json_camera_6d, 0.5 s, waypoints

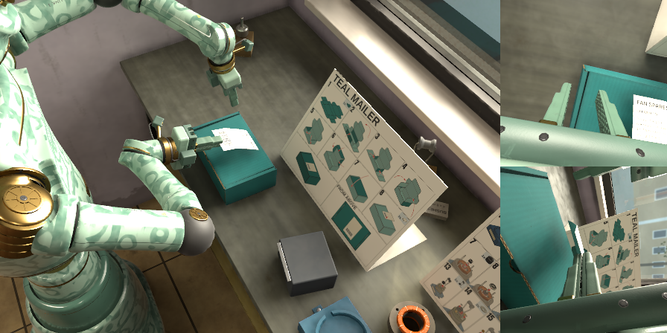R -85 -64 1258, 87 -19 46, 24 -66 -71, 0. L -54 -194 1357, 13 54 83, 44 72 -53, 36. Base. Camera 1116, 0 -60 -80
{"right": {"position": [-0.085, -0.064, 1.258], "rotation": [-0.438, -0.726, 0.530, 0.237, -0.662, -0.711], "gripper": 0.000}, "left": {"position": [-0.054, -0.194, 1.357], "rotation": [0.887, -0.439, 0.144, 0.443, 0.720, -0.535], "gripper": 0.036}, "base": [0.000, 0.000, 0.000]}

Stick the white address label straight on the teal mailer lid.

{"right": {"position": [-0.085, -0.039, 1.283], "rotation": [-0.433, -0.728, 0.531, 0.237, -0.660, -0.713], "gripper": 0.000}, "left": {"position": [-0.053, -0.195, 1.357], "rotation": [0.887, -0.440, 0.142, 0.442, 0.720, -0.535], "gripper": 0.036}, "base": [0.000, 0.000, 0.000]}
